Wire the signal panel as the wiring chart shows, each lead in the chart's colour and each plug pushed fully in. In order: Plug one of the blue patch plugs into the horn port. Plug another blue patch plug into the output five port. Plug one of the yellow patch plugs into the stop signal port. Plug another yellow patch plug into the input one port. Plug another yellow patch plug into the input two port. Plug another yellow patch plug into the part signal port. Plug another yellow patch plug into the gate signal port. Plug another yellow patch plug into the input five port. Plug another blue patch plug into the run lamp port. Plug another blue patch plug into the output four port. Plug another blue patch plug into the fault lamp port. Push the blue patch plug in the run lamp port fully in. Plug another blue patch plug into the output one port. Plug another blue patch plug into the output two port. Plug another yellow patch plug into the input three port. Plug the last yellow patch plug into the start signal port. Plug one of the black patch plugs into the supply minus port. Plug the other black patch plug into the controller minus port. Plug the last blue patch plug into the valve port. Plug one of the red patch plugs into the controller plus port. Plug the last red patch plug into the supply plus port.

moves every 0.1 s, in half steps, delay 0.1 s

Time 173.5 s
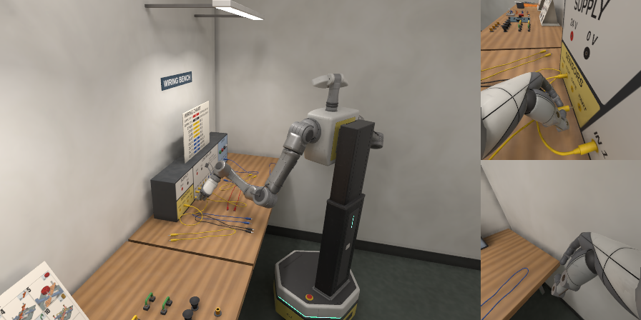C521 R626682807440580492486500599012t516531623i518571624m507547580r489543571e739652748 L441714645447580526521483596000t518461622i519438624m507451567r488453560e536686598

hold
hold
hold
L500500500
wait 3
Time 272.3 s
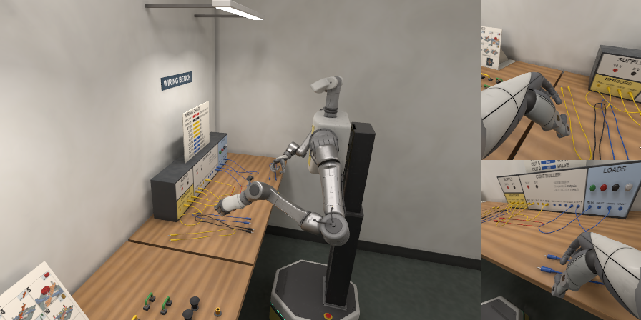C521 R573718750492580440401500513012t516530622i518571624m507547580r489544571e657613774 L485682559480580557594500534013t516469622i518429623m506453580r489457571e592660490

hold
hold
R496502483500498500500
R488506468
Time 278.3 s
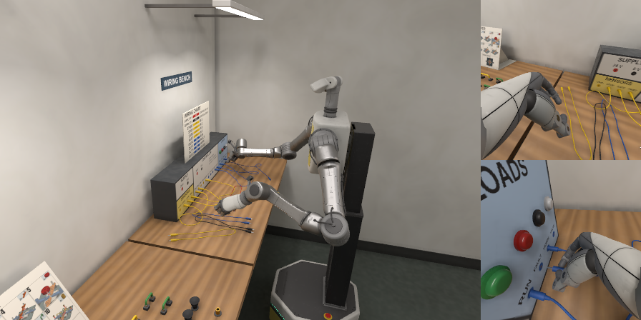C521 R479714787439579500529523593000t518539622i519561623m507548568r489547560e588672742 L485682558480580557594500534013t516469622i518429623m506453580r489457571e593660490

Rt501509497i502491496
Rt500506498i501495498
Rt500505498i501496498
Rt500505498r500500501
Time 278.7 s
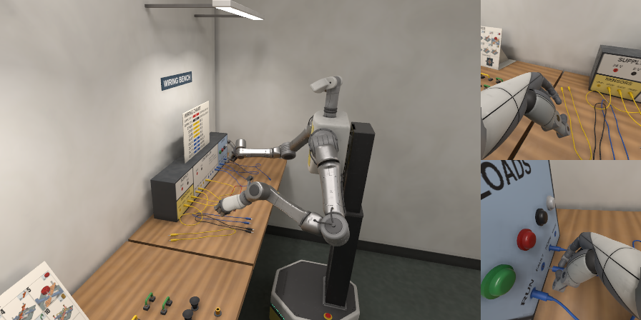C521 R479714787439579500529523593000t518539622i519562624m507548568r489547560e588672741 L485682558480580557594500534013t516469622i518429623m506453580r489457571e592660490

hold
Rm500500501
R500498500
R497498501500504496500
R492498504498506493500
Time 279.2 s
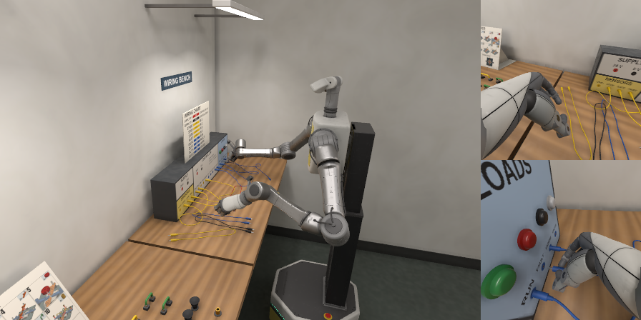C521 R478714788441581501532522592000t518539622i519562624m507548569r489547561e586672741 L485682558480580557594500534013t516469622i518429623m506453580r489457571e592660490

R490498503i501494497
R493498502i500495498
R493496502
R495496502i501495498
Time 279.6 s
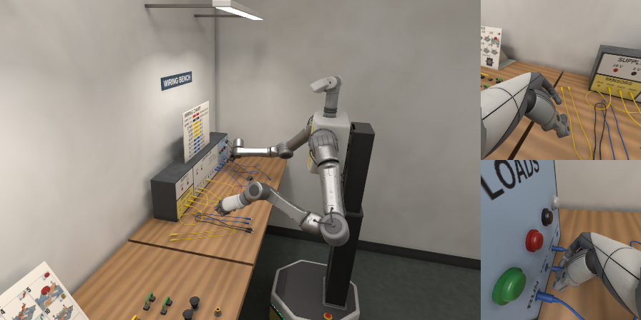C521 R476714788442581501533522592000t518539622i519562624m507548569r489547561e583670740 L485682558480580557594500534013t516469622i518429623m506453580r489457571e592660490

R497498501
hold
R500498500
hold
hold
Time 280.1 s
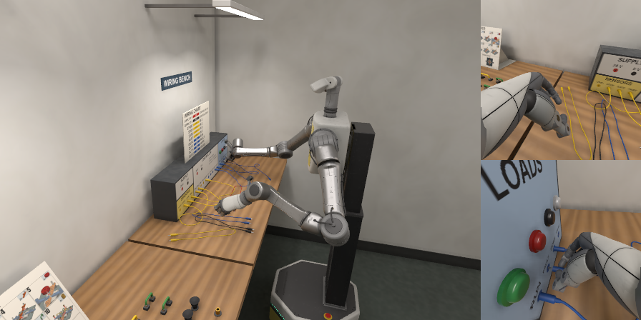C521 R476714788442581501533522592000t518539622i519562624m507548569r489547561e582670740 L485682558480580557594500534013t516469622i518429623m506453580r489457571e592660490

Rt501506498i501493497
R500498500t501510497i502490495r500499501
R497498501t501511496i502488494
R495498502t501512496m500500499r500500499
R492498504t501514495i502486493
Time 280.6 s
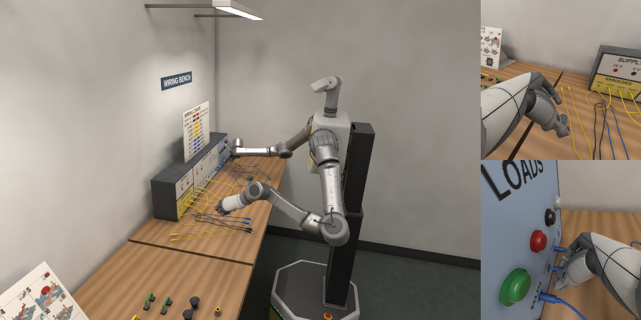C521 R475714788442581501533522592000t518539622i519561623m507548569r489546562e581669740 L485682558480580557594500534013t516469622i518429623m506453580r489457571e592660490

R490498503t502517493i503484491
R488498504t502520491i504482489
R488500504t502522490i504480488
R488498504t503525488i503478486
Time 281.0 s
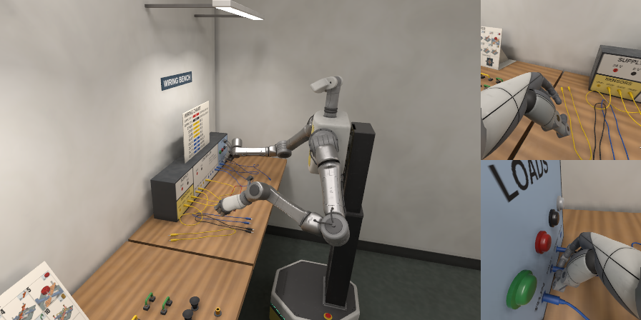C521 R473714789442581501533522592000t518539622i520560623m507548568r489546560e579668739 L485682558480580557594500534013t516469622i518429623m506453580r489457571e592660490

R490498505t503526487i505477485
Rt503526487
Rt503526487
Rt503526487
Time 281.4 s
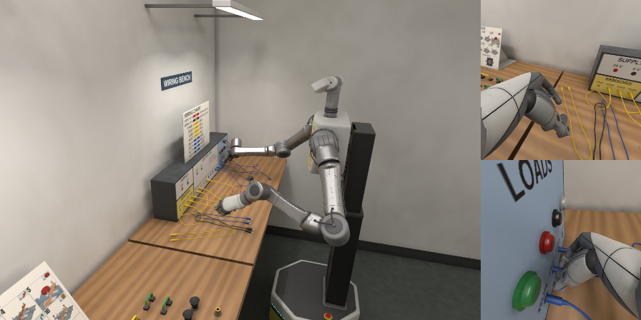C521 R473714789442581501533522592000t518539622i519560623m507548568r489546560e578668739 L485682558480580557594500534013t516469622i518429623m506453580r489457571e592660490

Rt503527487
Rt503527487i505478486
Rt503527487
R493498502t502520491i503483490
R496498500t501507498i501494497
R500498500t500499500i499500500
Ri499501500
Rt500498500
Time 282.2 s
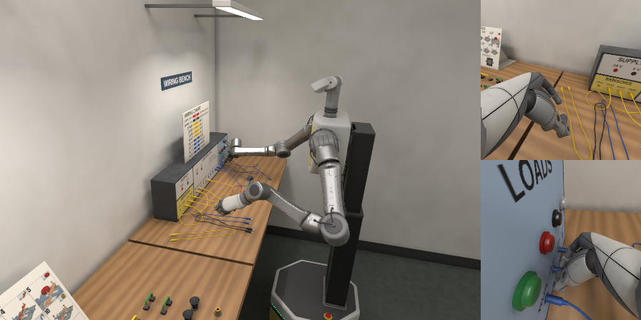C521 R472714789442581501533522592001t518538622i519561623m507548568r489546560e578668739 L485682558480580557594500534013t516469622i518429623m506453580r489457571e592660490

R503496499i500501500
R506490500t500497500i500502500
R510474502t499493500i499508500m500499504r500499503
R518456503t499494500i499508500m500499507r500499506
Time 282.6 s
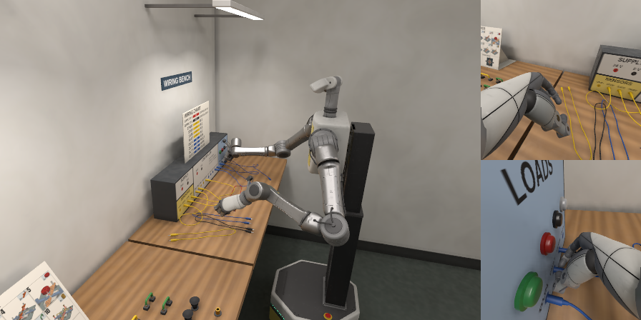C521 R473712789442581501532522592006t517534622i519565623m507548569r489546561e579668740 L485682558480580557594500534013t516469622i518429623m506453580r489457571e592660490

R539448498m500498508r500499506e537502527
R559448486t500499500m500500507r500499506e556510527
R564458466502498501500m499500505r500499505e559520514
R549474450504498500500r500499504e546524498
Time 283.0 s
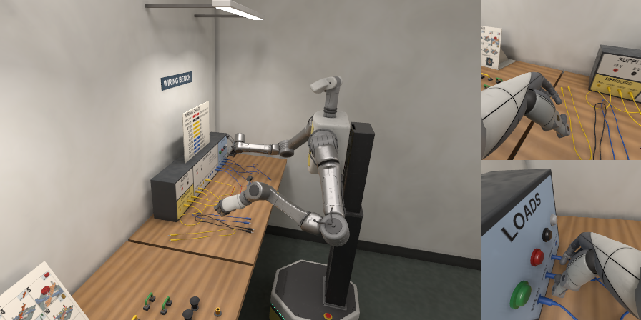C521 R482702787441581502532522592012t516531622i518570623m507547578r489545568e591671745 L485682558480580557594500534013t516469622i518429623m506453580r489457571e592660490

R493502450506498500500m500500502e494514483
R440528461e447500470
R428540475504498501500
R444542490
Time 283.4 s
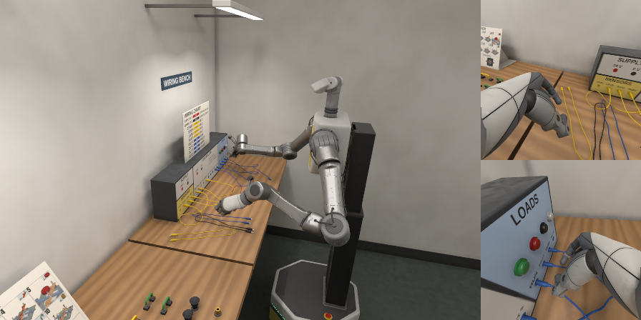C521 R476705778441581504531518593012t516531622i518571623m507547580r489544571e584672739 L484682558480580557594500534013t516469622i518429623m506453580r489457571e592660490

R469530497502498501500
R485518499
R494508500
R499504502
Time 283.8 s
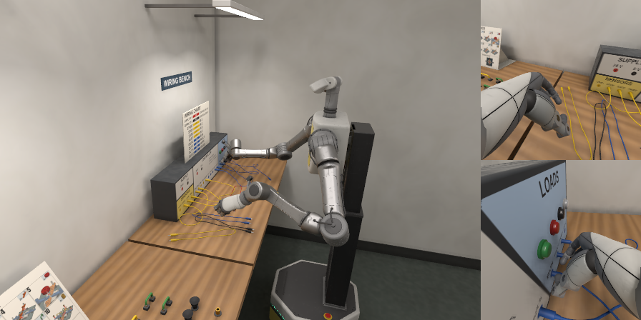C521 R470710777441581504530517594012t516531622i518571623m507547580r489544571e580671737 L485682558480580557594500534013t516469622i518429623m506453580r489457571e592660490

hold
R502500501
hold
hold
R503512497501502503500
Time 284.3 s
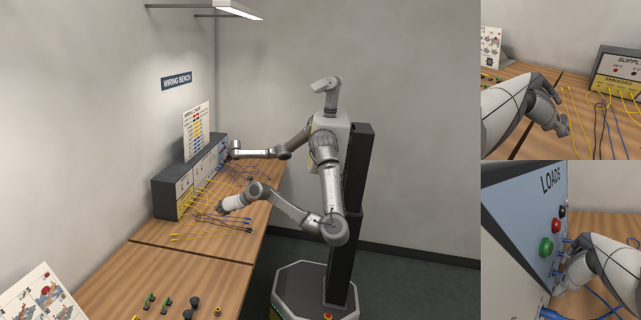C521 R470711777441580504530517594012t516531622i518571623m507547580r489544571e580671737 L485682558480580557594500534013t516469622i518429623m506453580r489457571e592660490

R504524495500502504500
R503518497
R501506498
R502502501
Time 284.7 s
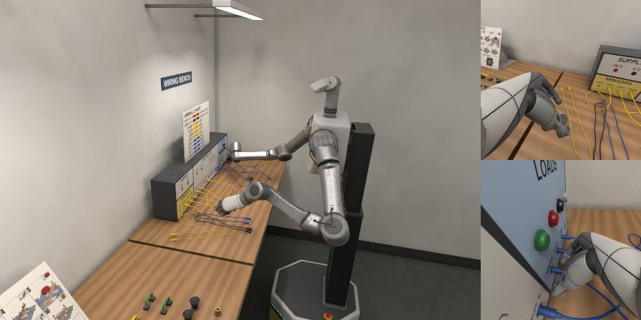C521 R470714777439579505530517594012t516531622i518570623m507547580r489544571e580673735 L485682558480580557594500534013t516469622i518429623m506453580r489457571e592660490

R502504501
hold
hold
Rt500501500i499499500
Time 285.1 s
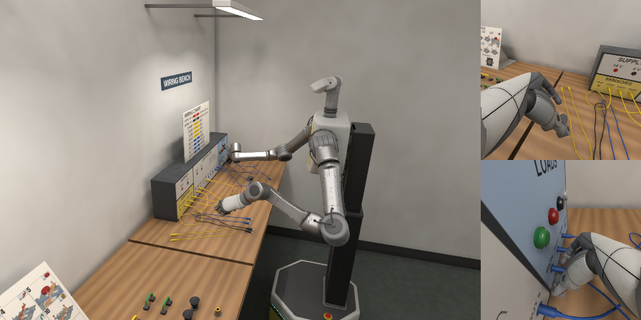C521 R470715776439579505530517594011t516531622i518570623m507547580r489544571e580673735 L485682558480580557594500534013t516469622i518429623m506453580r489457571e592660490

Rt501504500i500496500
hold
Rt501504500i501496500
Rt501504500i501496500
Rt501504500i501496500
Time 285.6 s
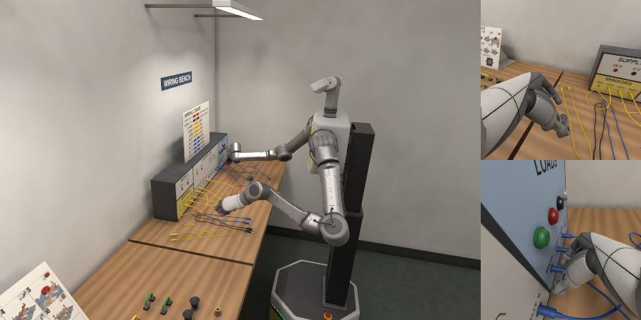C521 R470715777439579505530517594005t517535622i519566623m507547580r489544571e580673735 L485682558480580557594500534013t516469622i518429623m506453580r489457571e592660490

Rt500499500i500496500
Ri500496500
Rt500505499i500496499
Rt501516495i502488493m500500497r500500498
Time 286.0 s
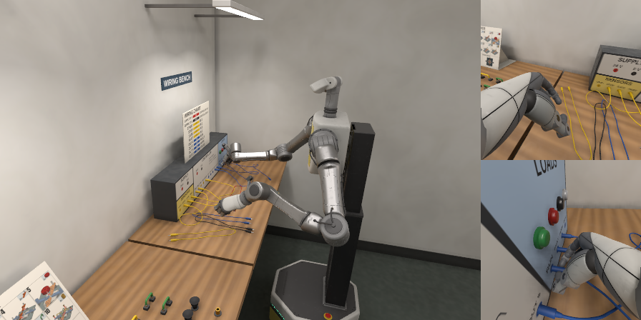C521 R470715777439579505530517594002t517536622i519561624m507547580r489544571e580673735 L485682558480580557594500534013t516469622i518429623m506453580r489457571e592660490

Rt502524490i504480487r500500497
Rt503525488i505477484m500500496r500500497
Rt502523490i504479487m500500497r500500497
Rt501517493i503484491m500500497r500500497
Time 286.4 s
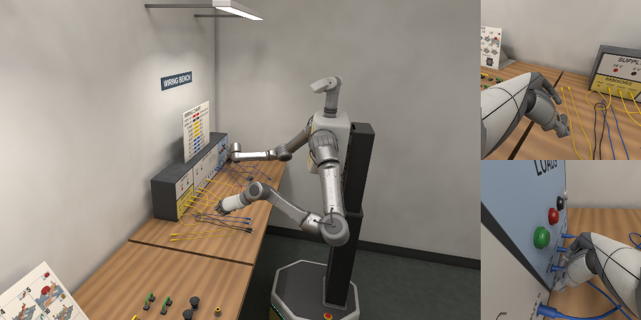C521 R470715777439579505530517594000t518539621i520560622m507547576r489544568e580673735 L485682558480580557594500534013t516469622i518429623m506453580r489457571e592660490

Rt501512496i502489495m500500497r500500497
Rt501511496i502490495m500500497r500501497
Rt501511496m500500497r500501497
R500498500t501511496m500500497r500501497
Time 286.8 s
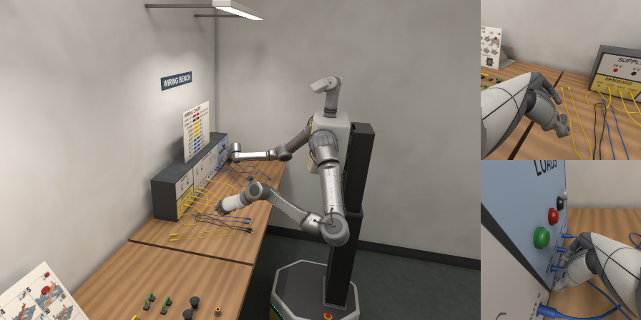C521 R470715777439579505530518594000t518539622i521561623m507547572r489545564e580673735 L485682558480580557594500534013t516469622i518429623m506453580r489457571e592660490

Rt501511496m500500497r500501497
R497498501t501511496m500501497
Rt501514495i501487493r500501499
R495498502t502517494i502485492m500502499
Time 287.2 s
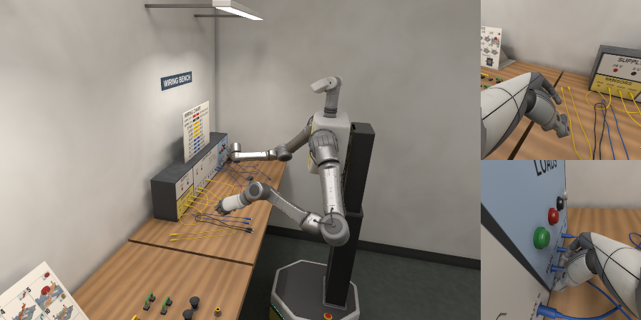C521 R470715777439579505531517594000t518539622i520561623m507547568r489546561e580673735 L485682558480580557594500534013t516469622i518429623m506453580r489457571e592660490

R493498502t502519492i503482490
R493498502t502522490i504480488
R492500504t503524489i505478486
Rt503525489
